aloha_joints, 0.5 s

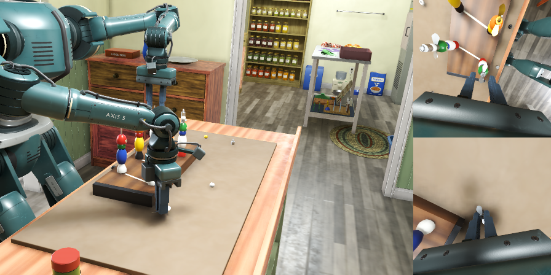R joints 80 34 -96 71 85 -76 -6, 557 -220 37, 1 0 -100, 70 -72 0, 10. L joints 104 38 -103 116 99 -81 -12, 389 116 179, 0 -1 -100, -100 -3 0, 29. Torso joints 403. Base. Camera 877 -997 508, -26 91 -33, 95 29 6
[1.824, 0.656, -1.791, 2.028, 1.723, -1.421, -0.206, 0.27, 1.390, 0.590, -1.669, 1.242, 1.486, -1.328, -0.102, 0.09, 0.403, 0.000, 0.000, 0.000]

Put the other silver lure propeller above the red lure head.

[1.856, 0.878, -1.819, 1.998, 1.724, -1.464, -0.139, 0.29, 1.542, 0.683, -1.600, 1.385, 1.558, -1.516, -0.203, 0.00, 0.405, 0.000, 0.000, 0.000]
